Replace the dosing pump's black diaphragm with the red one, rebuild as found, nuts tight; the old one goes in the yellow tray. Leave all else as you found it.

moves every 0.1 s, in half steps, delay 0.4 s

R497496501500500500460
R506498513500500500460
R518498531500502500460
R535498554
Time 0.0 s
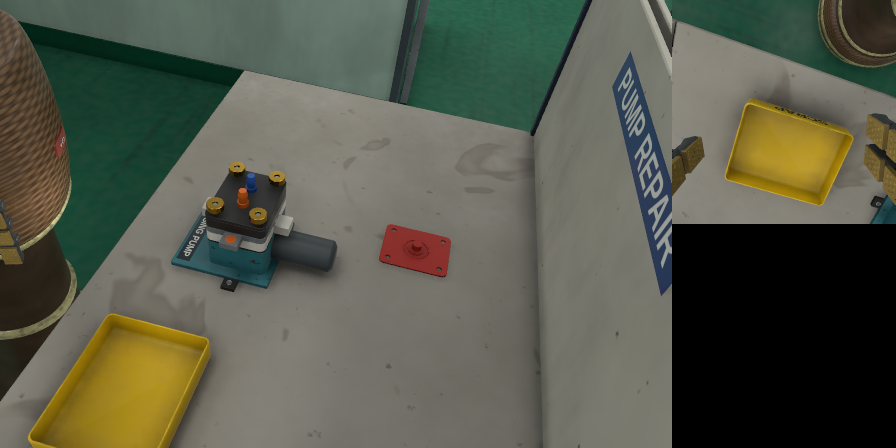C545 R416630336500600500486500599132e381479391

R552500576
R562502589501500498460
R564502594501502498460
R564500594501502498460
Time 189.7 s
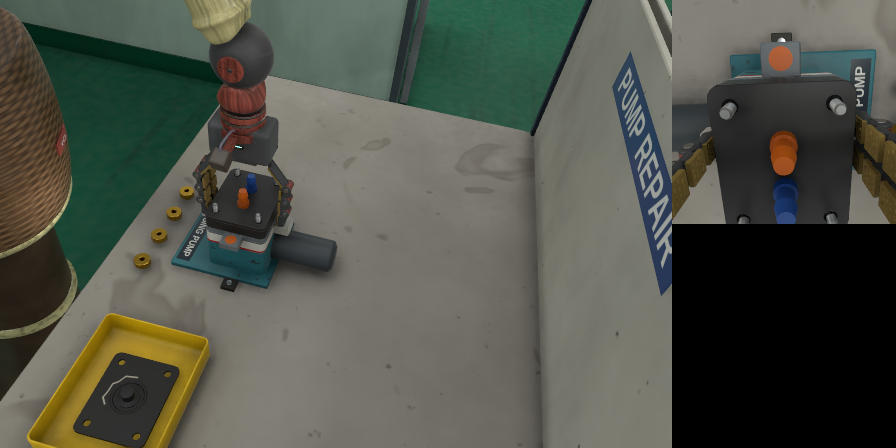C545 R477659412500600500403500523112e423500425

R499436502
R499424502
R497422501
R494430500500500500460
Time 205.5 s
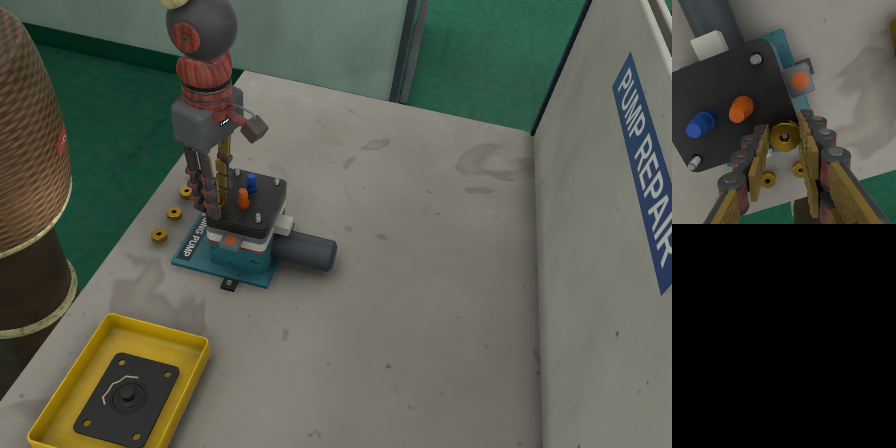C545 R466646405500600500448500414025e411489423

R497496501500592500500
R497496501500614500500
R497496501500616500500
R497496501500616500500
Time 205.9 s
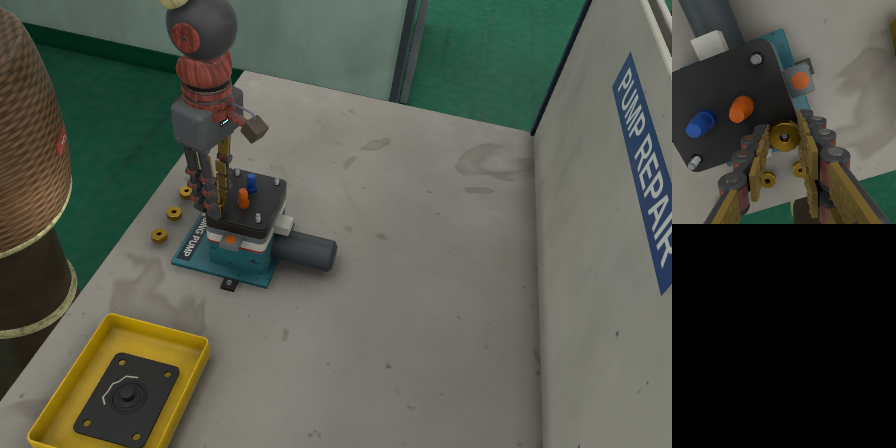C545 R466646405500600500446500416025e411489423

R497496503500614500500
R497496503500614500500
R499496504500616500500
R499496504500616500500
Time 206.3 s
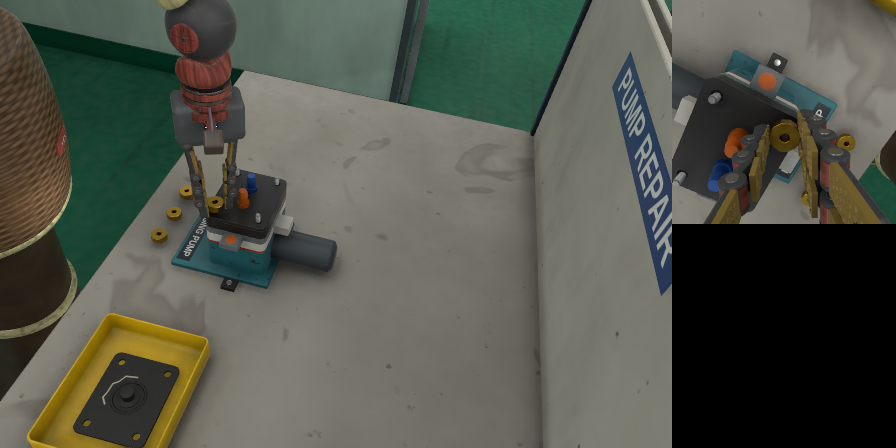C545 R466646405500600500400500492025e411489422

R499496504500616500500
R499496504500614500500
R499496502500614500500
R499496502500616500500
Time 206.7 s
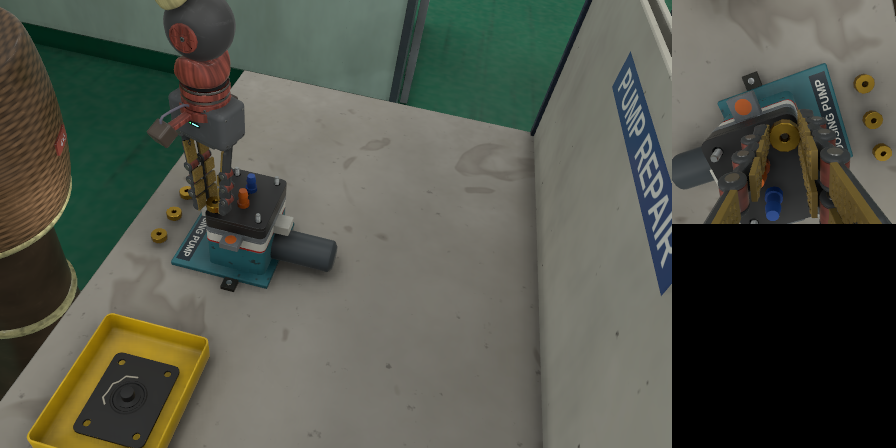C545 R466646405500600500427500568025e411489423

R499496502500616500500
R499496502500616500500
R499496502500614500500
R499496502500614500500
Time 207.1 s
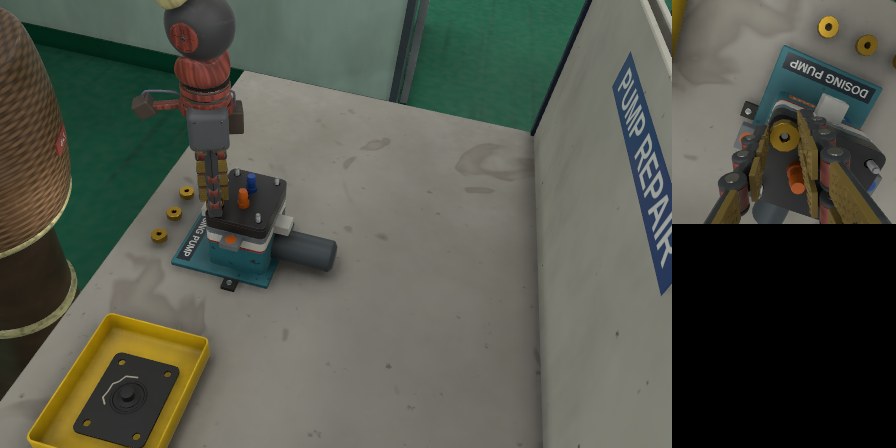C545 R466646405500600500501500600025e411489423

R499496502500616500500
R499496502500616500500
R499496502498616499500
R499496502498614499500
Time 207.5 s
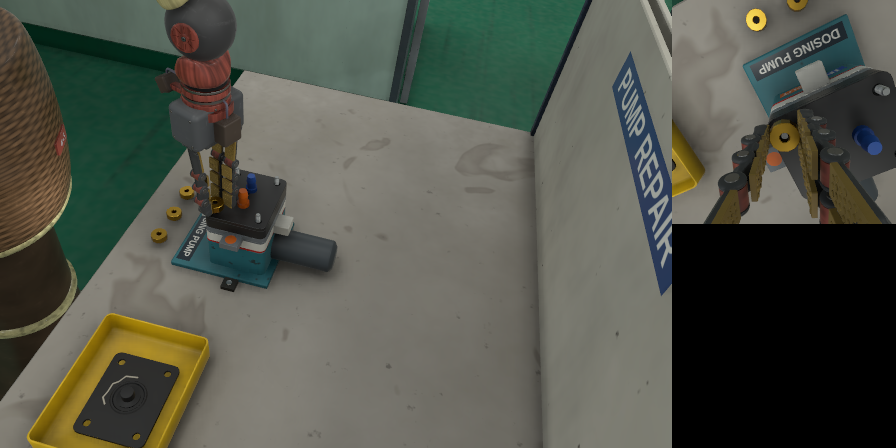C545 R466646405500600500574500567025e411489422

R499496502500614500500
R500496500500616500500
R500496500500616500500
R500496500500616500500
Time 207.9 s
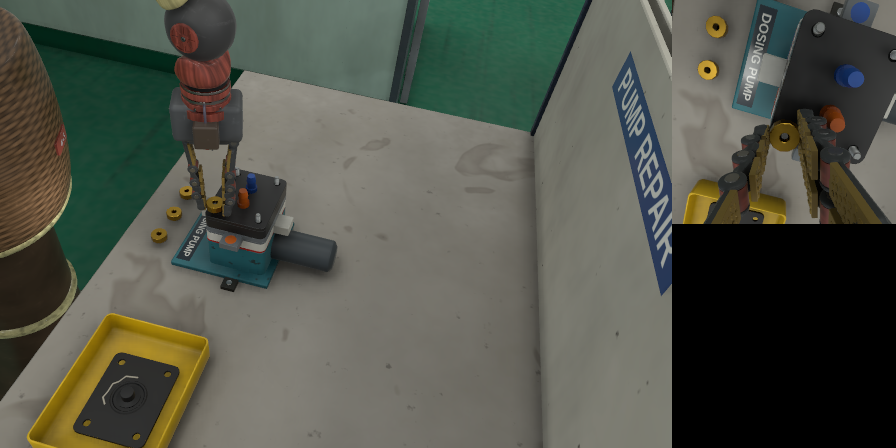C545 R466646405500600500600500500025e411489422

R497496501500614500500
R497496501500614500500
R497496501500608500510
R497496501500570500507
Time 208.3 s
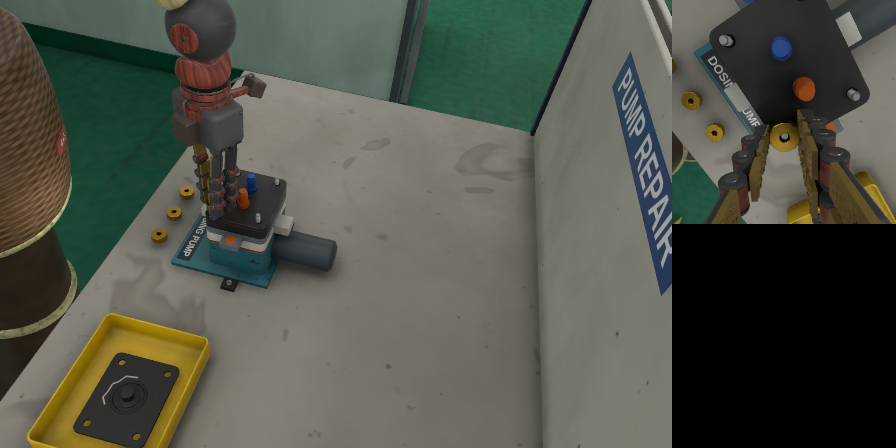C545 R466647405500600500559500419025e411489422

hold
hold
hold
hold
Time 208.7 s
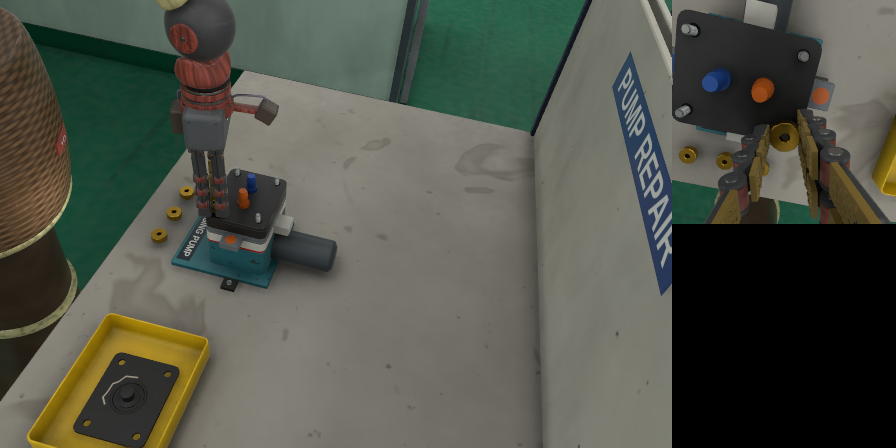C545 R466647405500600500493500400025e411489422

hold
hold
hold
R497496501500454500500
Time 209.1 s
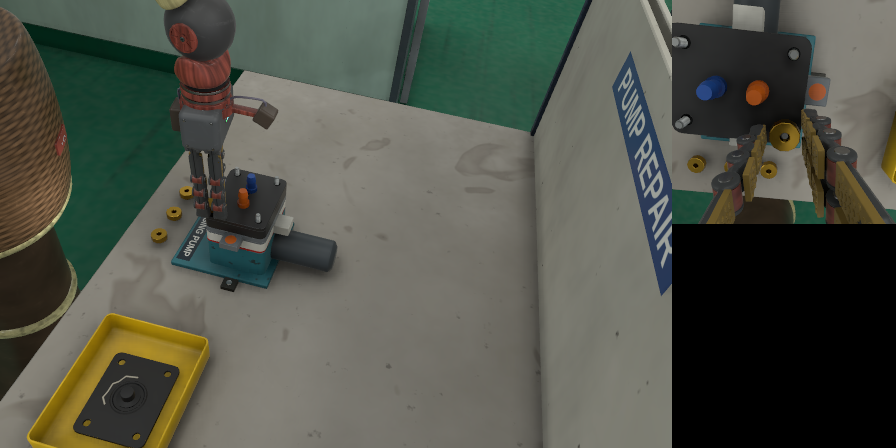C545 R466646405500600500491500400032e411489422

R497496501500408500500
R497498501498388499500
R497498501500386500500
R497496501500384500500
R497496501500384500500
R497496501500386500500
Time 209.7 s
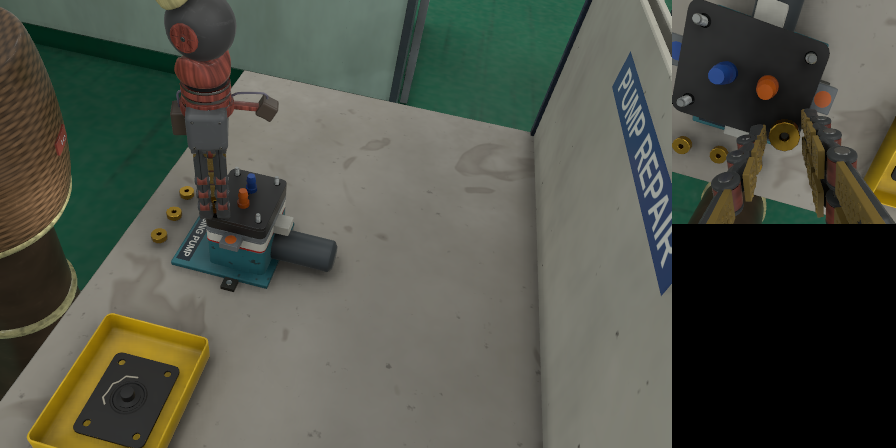C545 R466646405500600500533500405032e411489423

R497496501500386500500
R497496501501384498500
R497498501500384500500
R497498501500386500500
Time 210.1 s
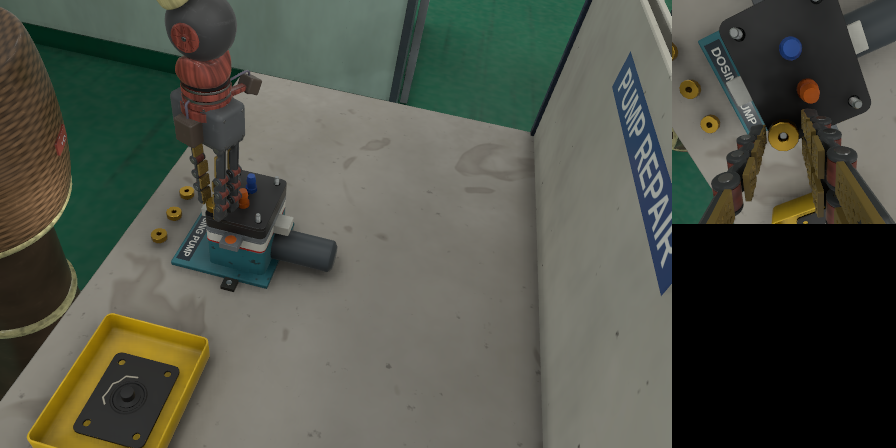C545 R466646405500600500592500461032e411489423

R497498501500386500500
R497496501500386500500
R497496501500384500500
R499496502500384500500
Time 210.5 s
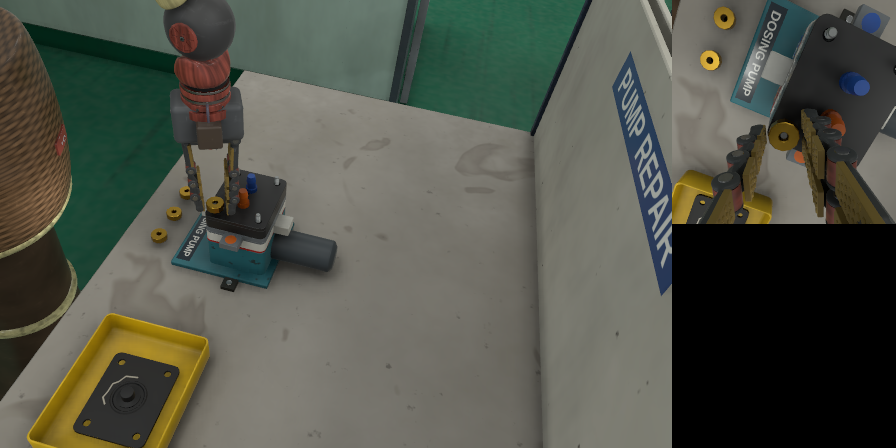C545 R466646405500600500595500532032e411489423

R499496502500386500500
R497496501500386500500
R497498501501384498500
R497498501501384498500
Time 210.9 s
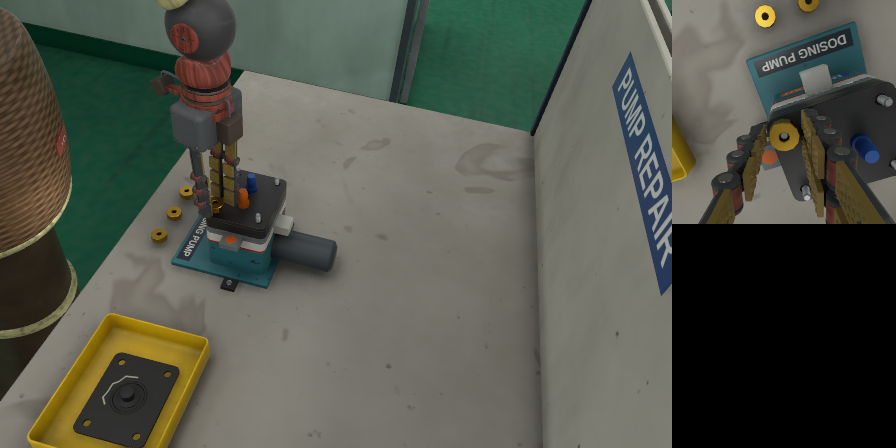C545 R466646405500600500530500595032e411489422

R497496501500386500500
R497496501500386500500
R499496502500384500500
R499498502498384499500
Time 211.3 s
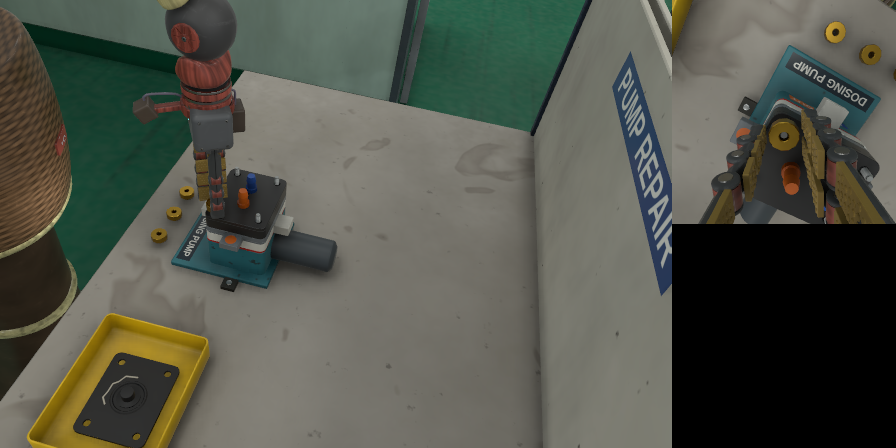C545 R466647405500600500450500587032e411489422

R497496501499386497500
R497496503501386498500
R497496501500386500487
R497498501500384500500
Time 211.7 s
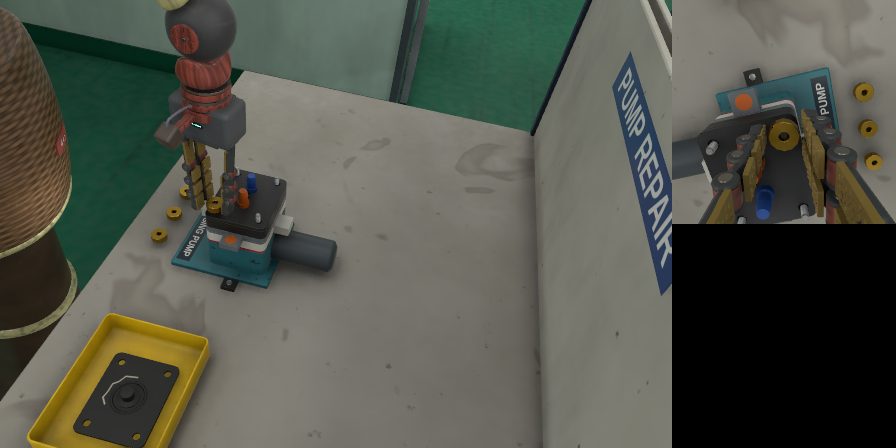C545 R466646405500600500405500532032e411489422

R497498501500392500500
R497496501500432500500
R497496501500474500500
hold
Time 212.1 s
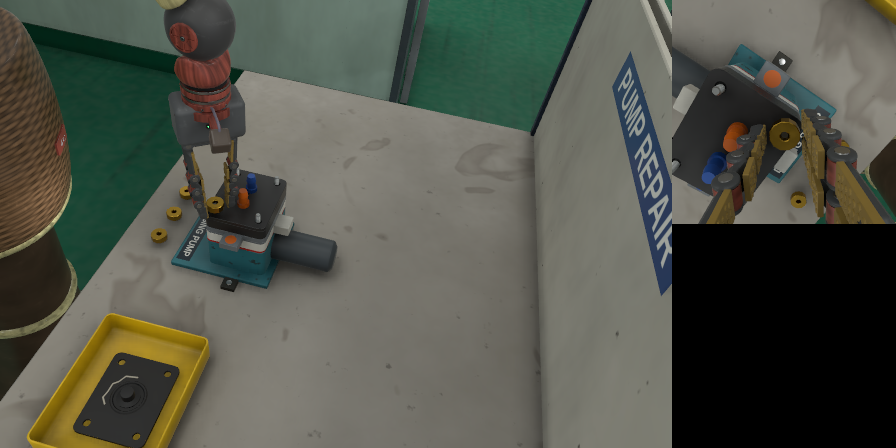C545 R466646405500600500418500442032e411489423

hold
hold
R497496501500500500492
hold
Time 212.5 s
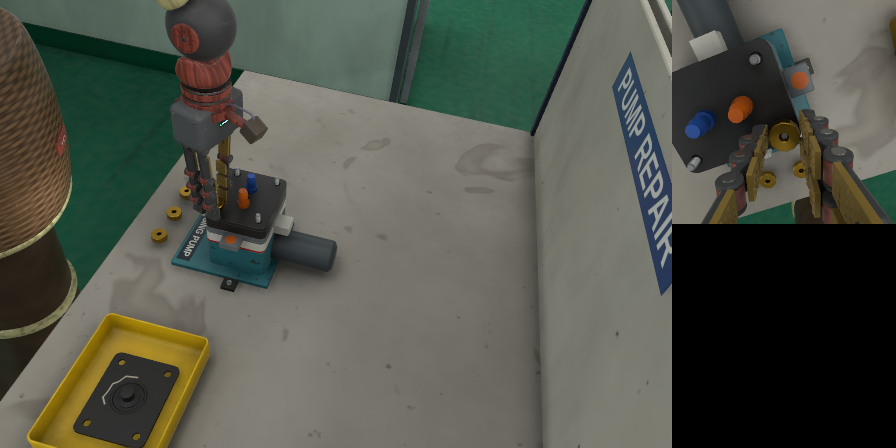C545 R466646405500600500448500414026e411489423

R497496501500500500504
hold
R497496501500508500500
R497496501500546500500
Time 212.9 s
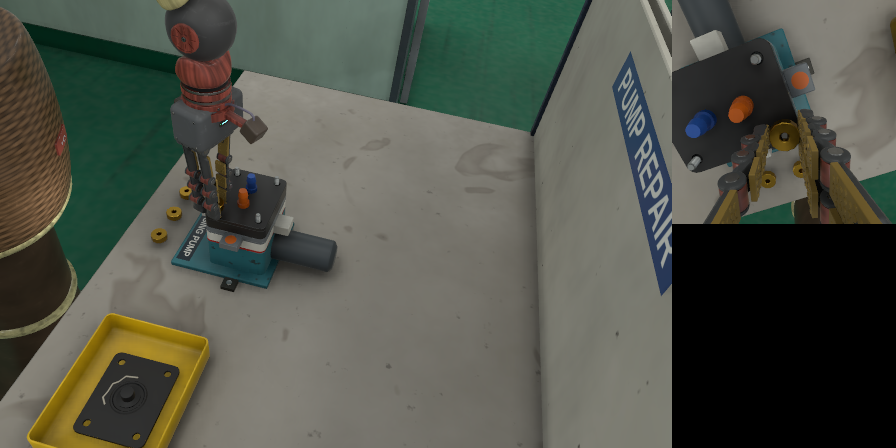C545 R466646405500600500448500415025e411489422

R497496501500588500500
R497496501500610500500
R497496501500614500500
R497496501500616500500
R497496501500616500500
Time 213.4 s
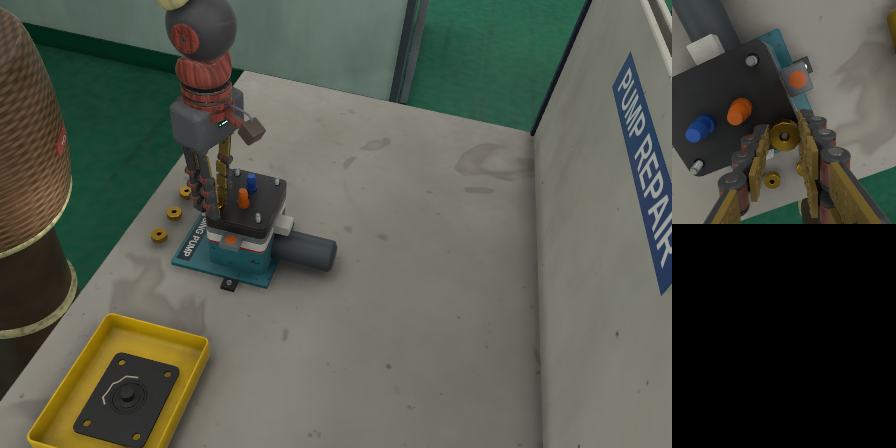C545 R466647405500600500431500428025e411489422

R497496501499614502500
R497496501499614502500
R497496501500616500500
R497498501500616500500
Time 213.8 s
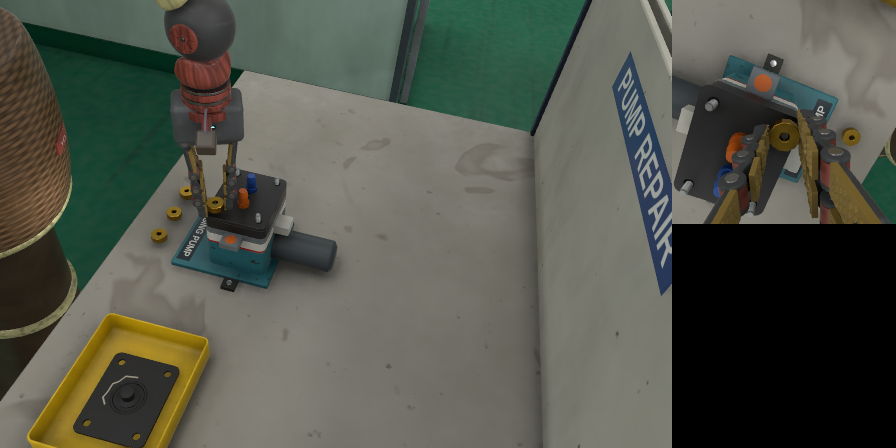C545 R466647405500600500400500492025e411489422

R497498501500616500500
R499498502500614500500
R499498502500614500500
R499498502500616500500
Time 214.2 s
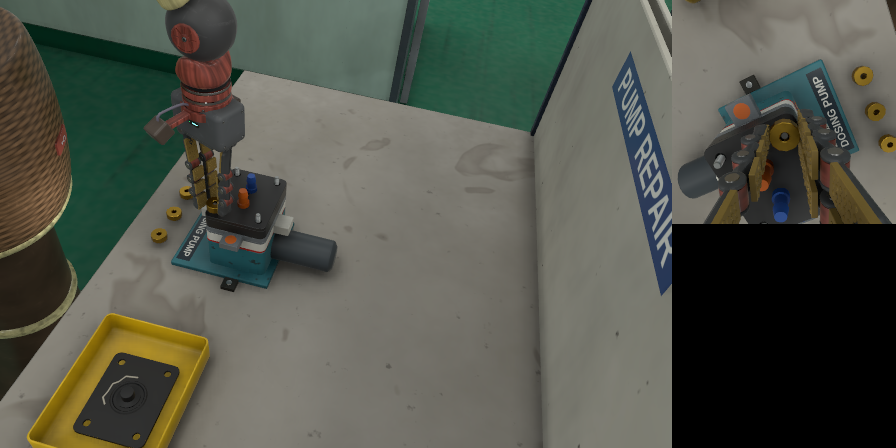C545 R466647405500600500427500568025e411489422

R499498502500616500500
R499498502500616500500
R499498502498616499500
R499498502498614499500
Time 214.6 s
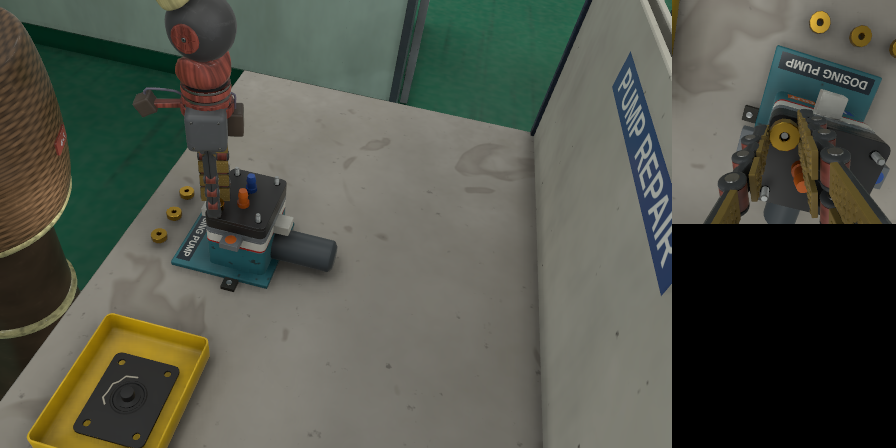C545 R466647405500600500501500600025e412490422

R499498502498614499500
R499498502501616498500
R499498502501616498500
R499498502500616500500
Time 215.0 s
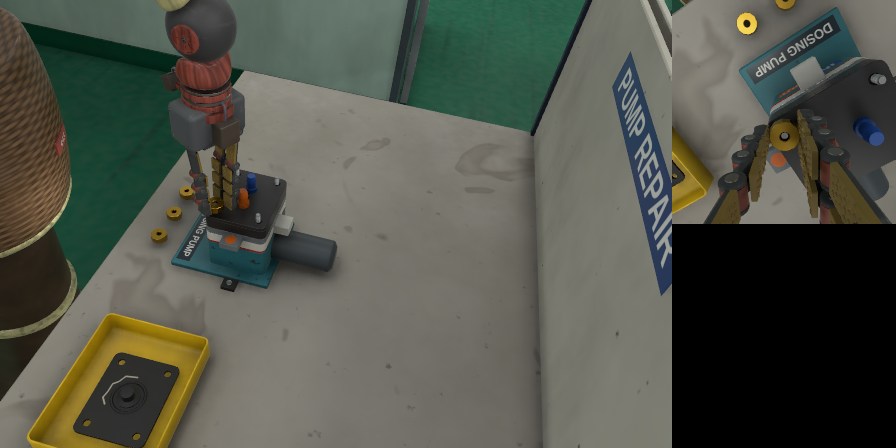C545 R466647405500600500575500566025e412490422

R499498502498614499500
R499498502498614499500
R499498502500616500500
R499498502501616498500
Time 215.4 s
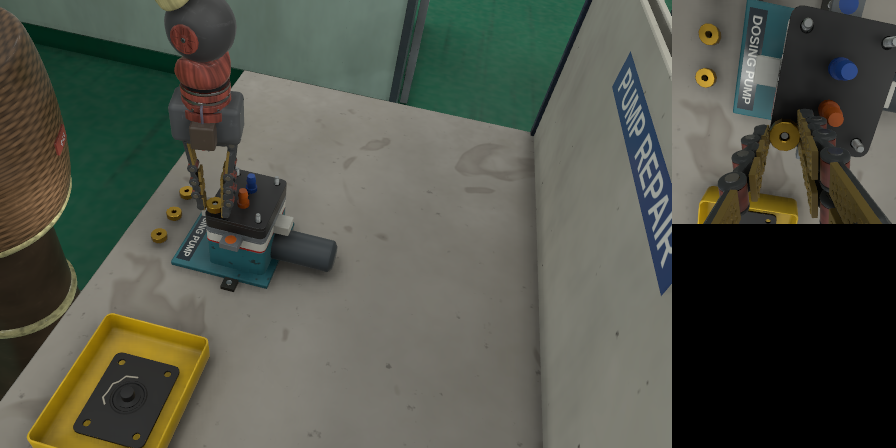C545 R466647405500600500598500479025e412490422

R499498502500614500500
R499498502500608500510
R499496502500570500507
hold
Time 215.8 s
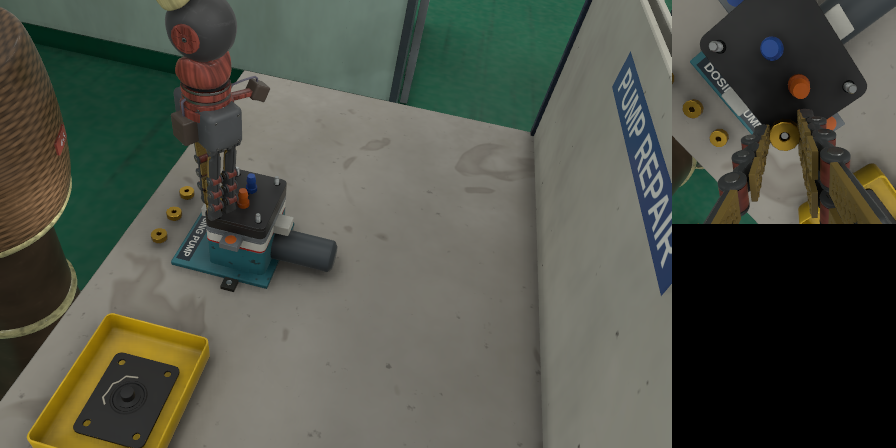C545 R466647405500600500550500414025e412490422

hold
hold
R497498501
hold
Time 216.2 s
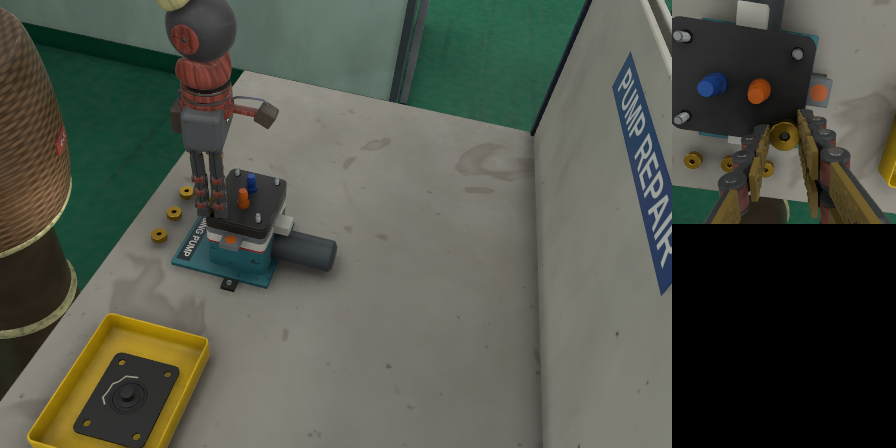C545 R466647405500600500491500400025e412490422

hold
hold
R497496501498456499500
R497496501498412499500
R497496501500390500500
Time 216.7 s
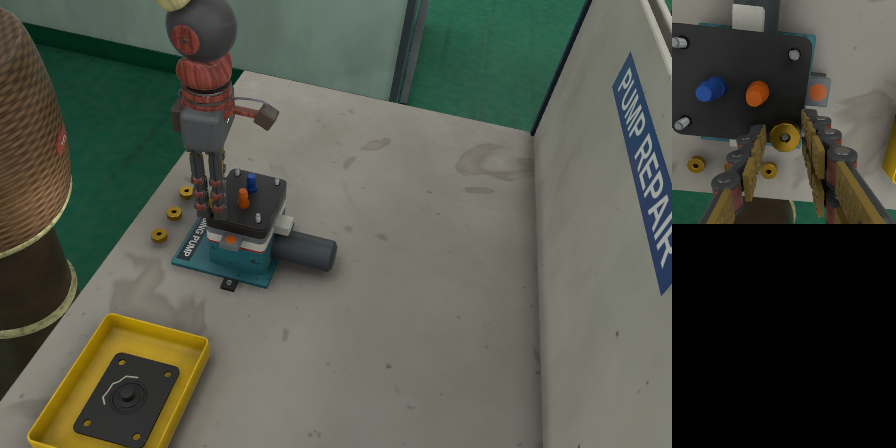C545 R466647405500600500491500400032e412490422

R497496501500390500500
R497496501500390500500
R497498501500388500500
R497498501500388500500
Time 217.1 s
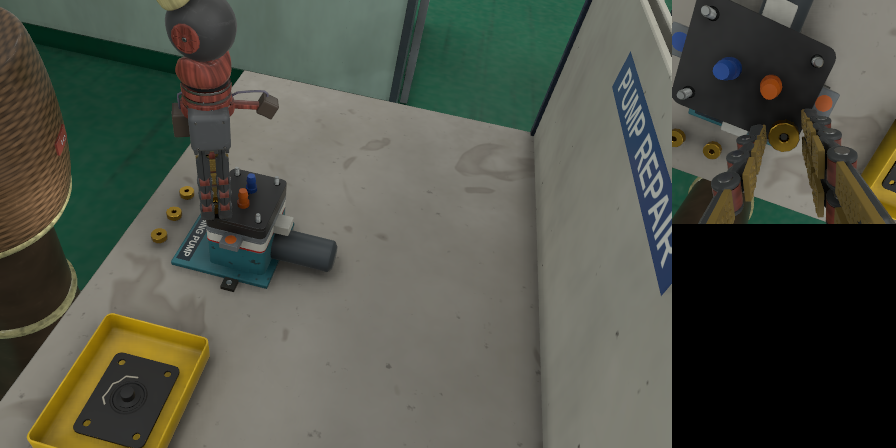C545 R466647405500600500540500409032e412490423

R497496501500390500500
R497496501500390500500
R497496501500390500500
R497498501500390500500
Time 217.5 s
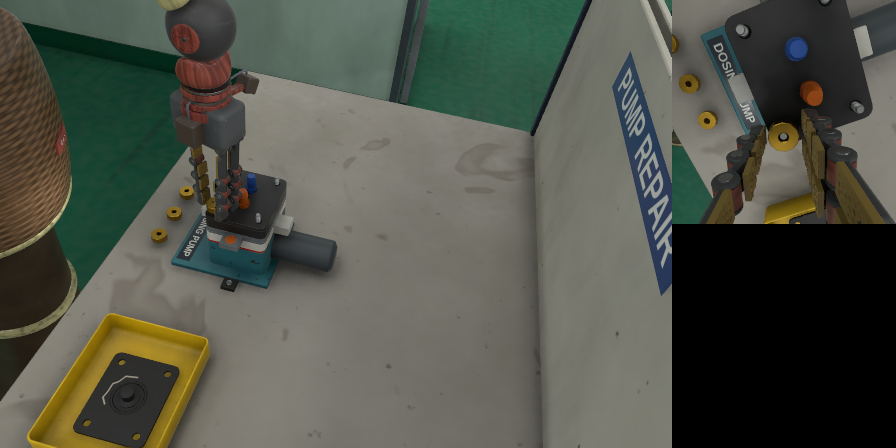C545 R466647405500600500594500466032e412490423

R497496501500388500500
R497496501500388500500
R497496501500390500500
R497498501500390500500
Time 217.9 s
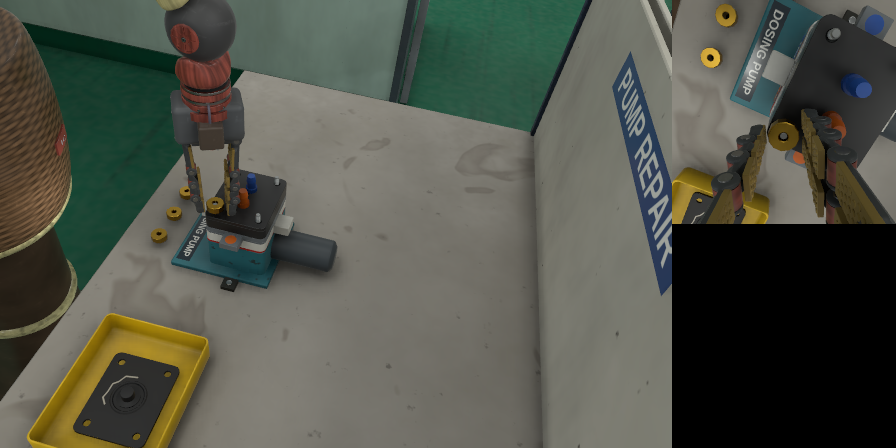C545 R466647405500600500590500543032e411489423

R497498501500390500500
R497498501500388500500
R497496501500388500500
R499496502500390500500
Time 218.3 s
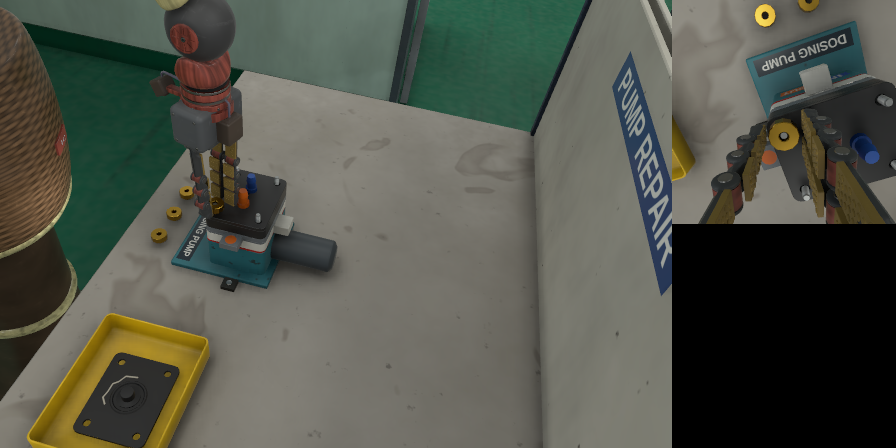C545 R466647405500600500531500595032e411489422

R499496502500390500500
R497496501500390500500
R497496501500388500500
R497496501501388498500
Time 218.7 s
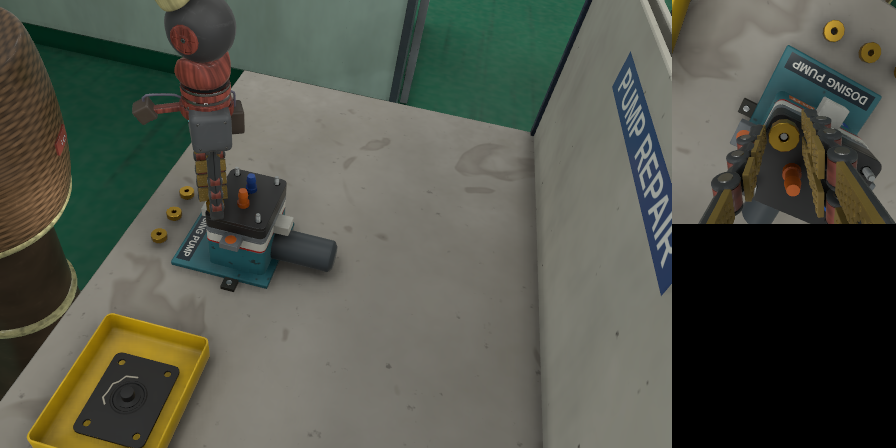C545 R466647405500600500462500593032e411490422

R499498502501390498500
R497498501500390500500
R497496501498390499500
R497496501498390499500
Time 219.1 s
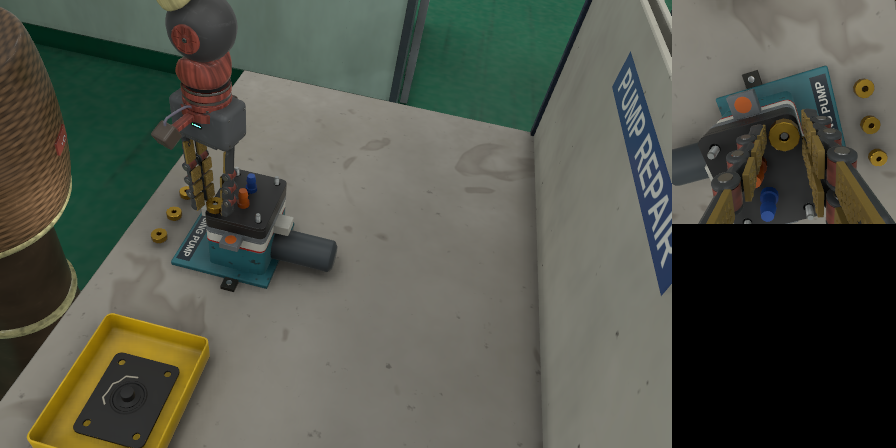C545 R466647405500600500404500528032e411490422

R497496503500396500500
R497498503500432500500
R499496502
hold
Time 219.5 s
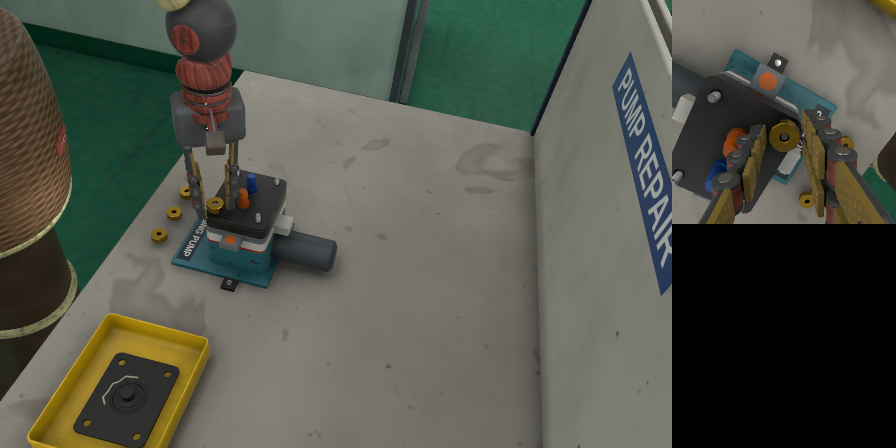C545 R466647405500600500409500460032e412490422

R497496501500500500482
hold
hold
hold
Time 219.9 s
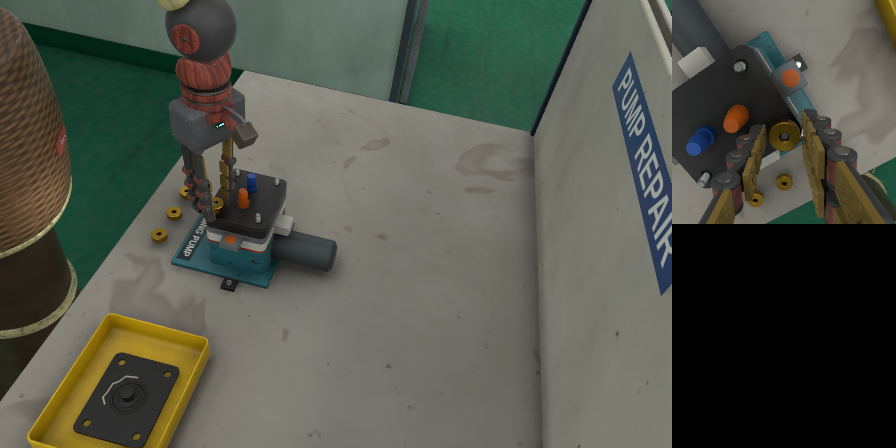C545 R466647405500600500432500427032e411490423

hold
hold
hold
hold
hold
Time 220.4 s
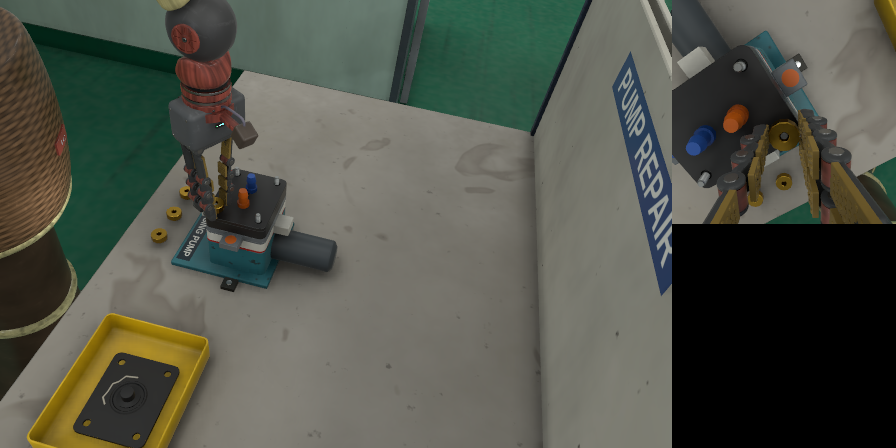C545 R466647405500600500432500427026e411490423

hold
R500496500500544500500
R500496500500590500500
R500496500500610500500
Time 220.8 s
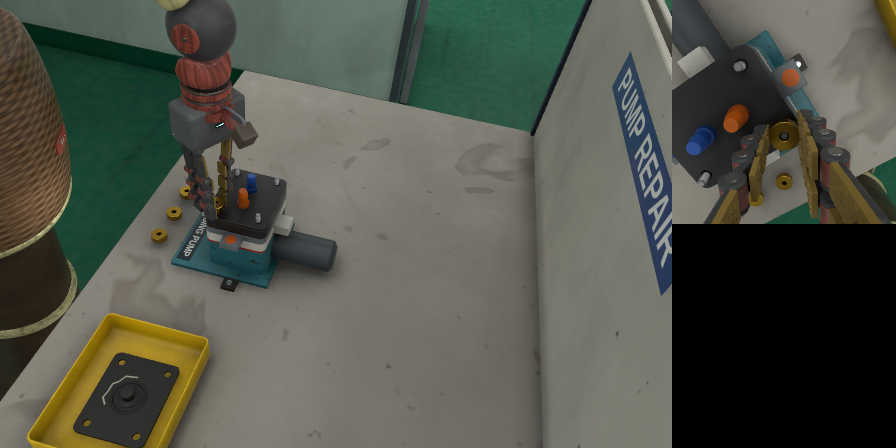C545 R466647405500600500432500427025e411490423

R498496499500610500500
R498496499500610500500
R497496501500608500500
R497496501500590500500
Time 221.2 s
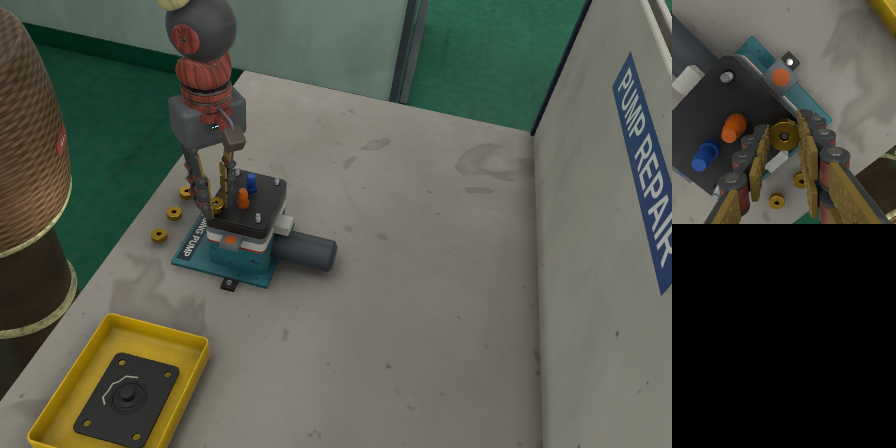C545 R466647405500600500408500460025e412490423

R497496501500570500500
R497496501500560500500
R497496501500558500500
R497496501500560500500
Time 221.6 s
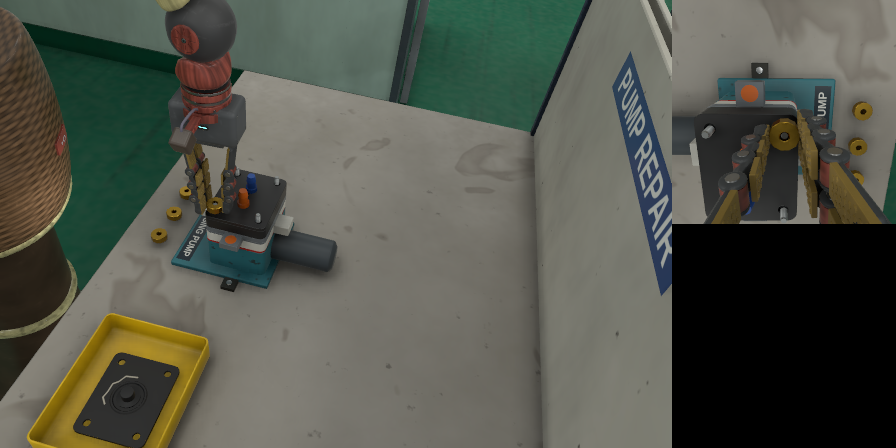C545 R466647405500600500407500536025e411490422

R497496501500560500500
R497496501500560500500
R497496501500560500500
R499496502500560500500
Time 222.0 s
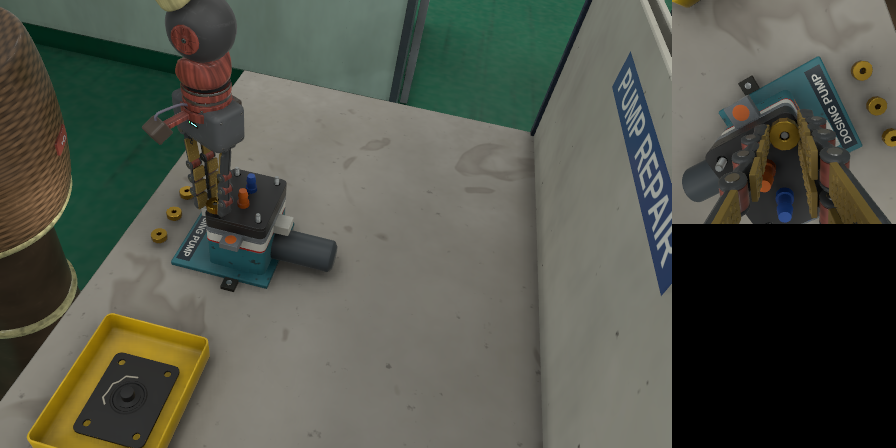C545 R466647405500600500430500572025e411490422

R499496502500558500500
R501496503500558500500
R502496501500556500500
R502496501501538498500
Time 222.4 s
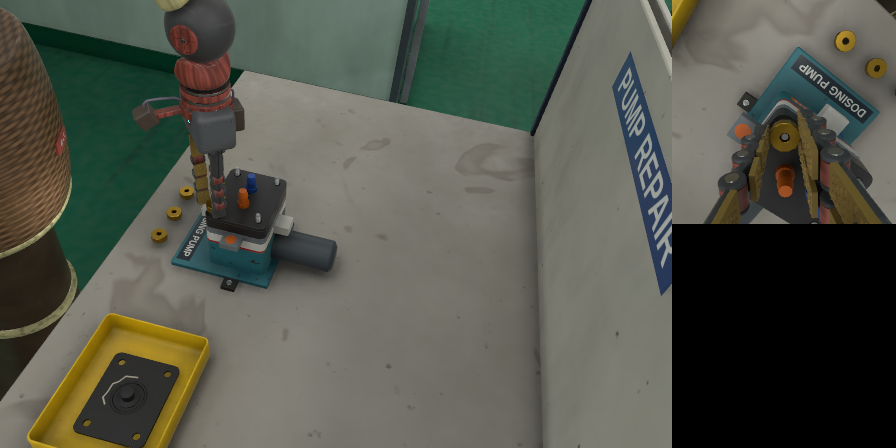C545 R466647405500600500466500594025e411490422

R502496501499518497500
hold
hold
R502496501501504498510
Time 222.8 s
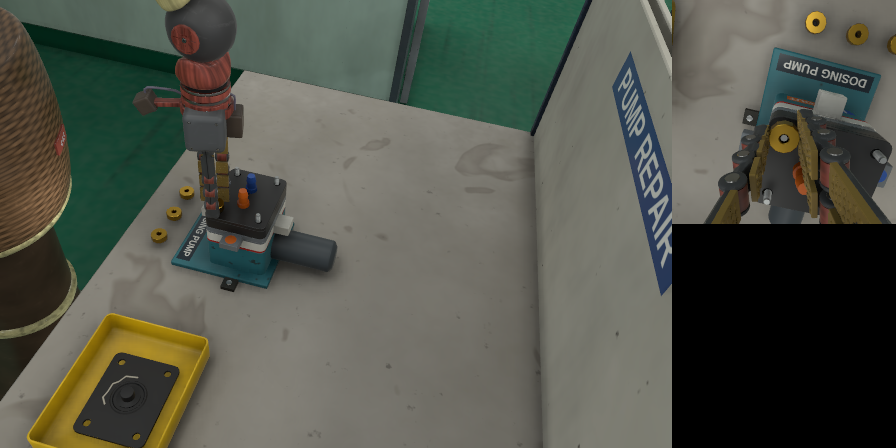C545 R465647405499600500499500600025e412490422

R502496501501504498508
hold
hold
hold
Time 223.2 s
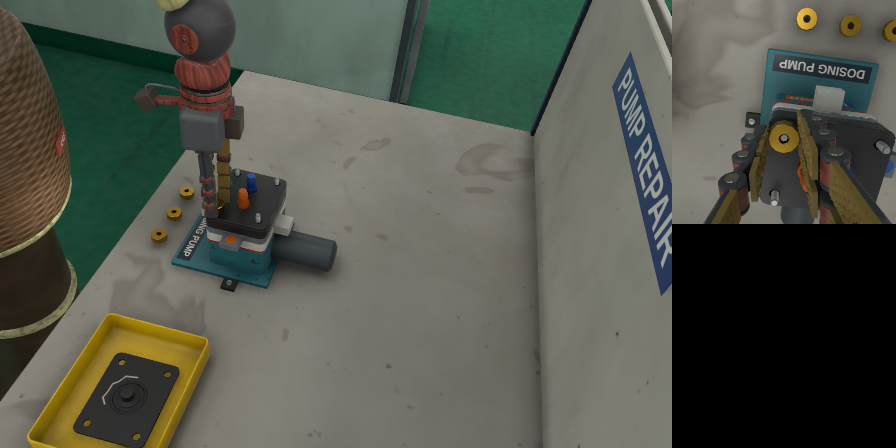C545 R465647405500600500506500600025e412490422

hold
hold
R497498501
R496494500500500500500
R496478500
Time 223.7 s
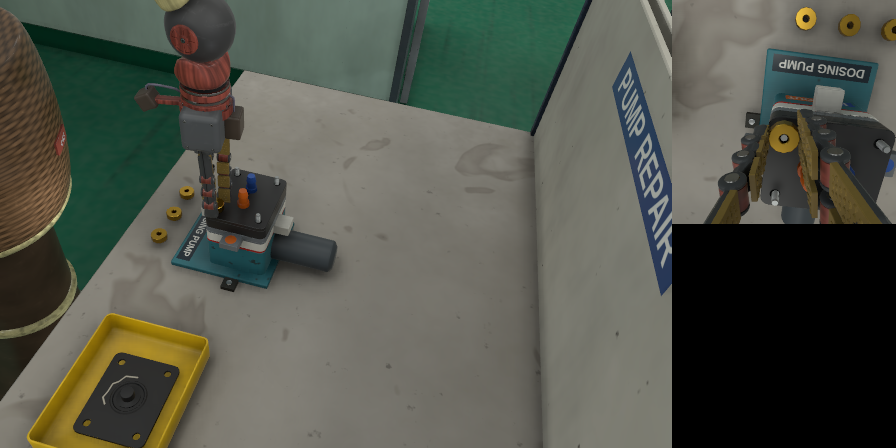C545 R466647405500600500507500600026e412490422

R497462501500498500500
R497452501500484500500
R493454506500470500507
R479464522500462500500
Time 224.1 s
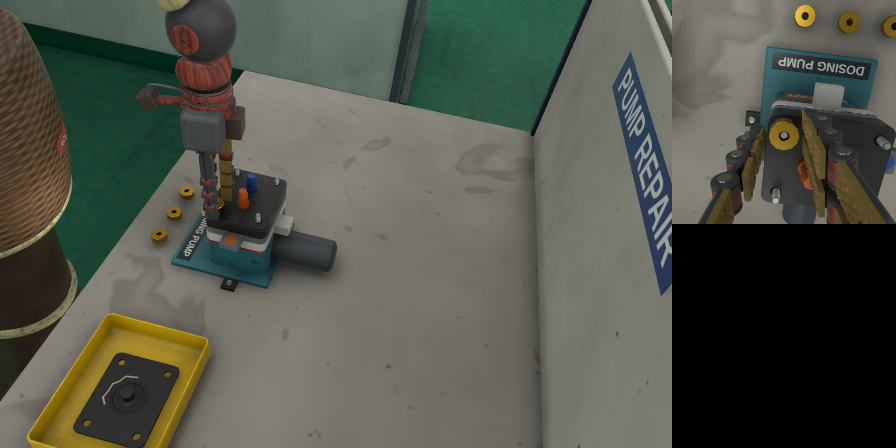C545 R466646405500600500507500600033e411489423

R461480540500462500500
R453492548500462500500
R456498547500460500500
R459504544500460500500
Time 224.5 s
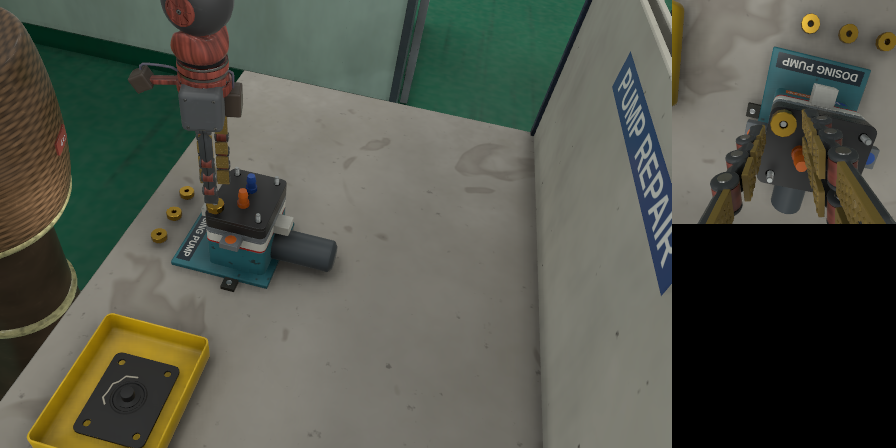C545 R465638405500600500493500600033e407485424

R461510540500462500500
R461514538500462500500
R464518537500462500500
R465526534502462501500
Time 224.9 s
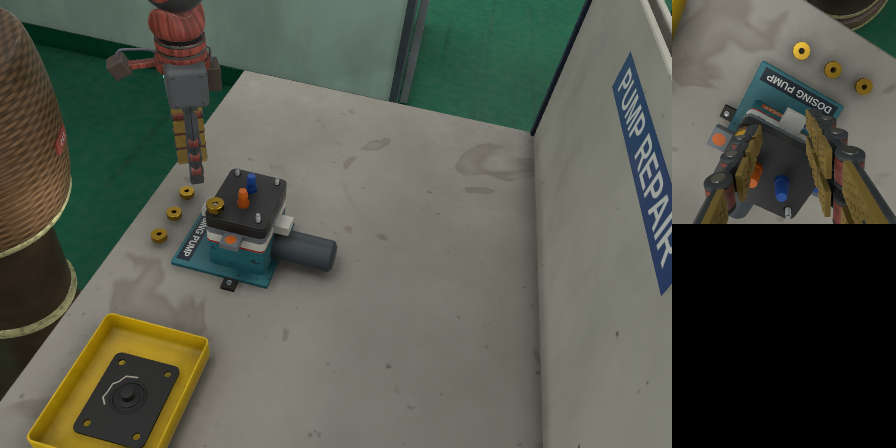C545 R456637415500600500465500594040e401480429

R468532533502462501500
R472540528500462500500
R476544523500462500500
R481546516500462500500
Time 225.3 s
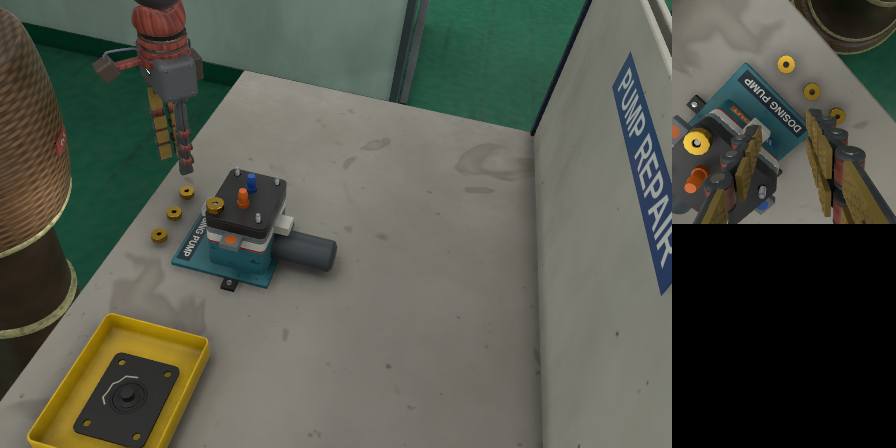C545 R448641423500600500438501578040e399480433

R485548511500462500500
R488552508500462500500
R491554507500462500500
R494552504501462498500
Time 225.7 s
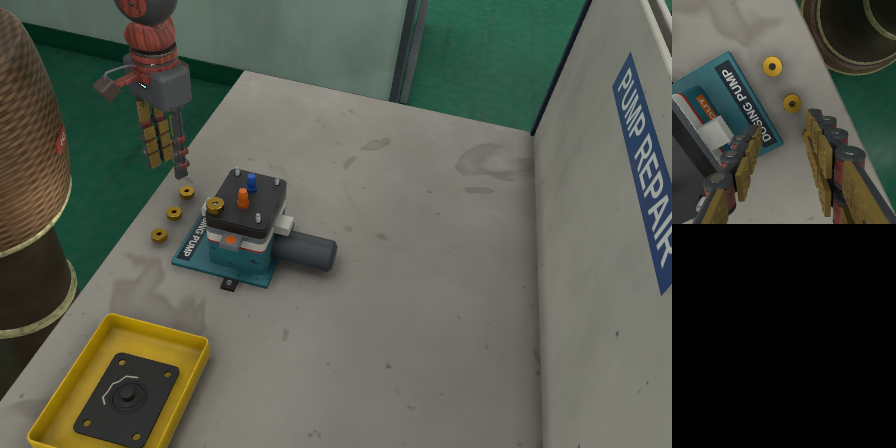C545 R443650428500600500421500561040e402484435

R496552500501462498500
R496546499500462500500
R498538499500464500500
R498520499501478498500
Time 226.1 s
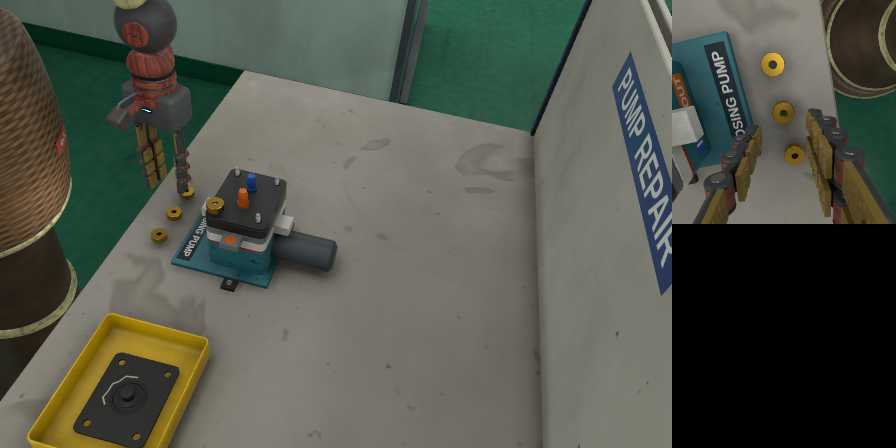C545 R442663430500600500406500533040e412494434

R498504499501492498500
hold
hold
R500512500500502500500
